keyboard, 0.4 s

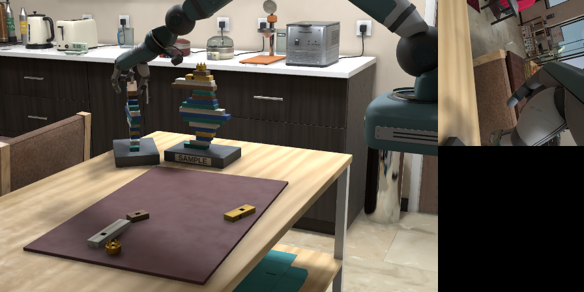R -240 273 1515, -17 90 41, -97 -9 -20, 24, tips 15 19 124, 15 74 125, 7 43 74. Base. Camera 526, 0 27 96, 100 1 0

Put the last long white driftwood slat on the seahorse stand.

> d2 f24 s105 k13 e5 j3 x1
